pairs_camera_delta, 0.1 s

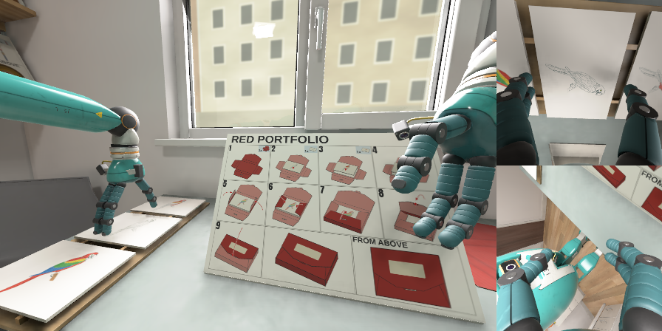R 185 43 187, -62 77 -14, 69 62 37, 80, tips 0 -49 146, 12 48 147, -12 48 147. L -305 127 465, 0 99 16, 22 -16 96, 126, tips 0 78 144, 12 -77 145, -12 -77 145. Base. Head 3 9. Camera 986, 0 -99 -16

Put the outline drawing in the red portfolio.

R: position x=+0 y=+0 z=+0 grip=+1 thumb thumb_x=+0 thumb_y=+0 thumb_z=+0 index index_x=+0 index_y=+0 index_z=+0 middle middle_x=+0 middle_y=+0 middle_z=+0 | L: position x=+0 y=+4 z=+2 rotation rx=+0.0 ry=+0.5 rz=+0.1 thumb thumb_x=+0 thumb_y=+0 thumb_z=+0 index index_x=+0 index_y=+0 index_z=+0 middle middle_x=+0 middle_y=+0 middle_z=+0
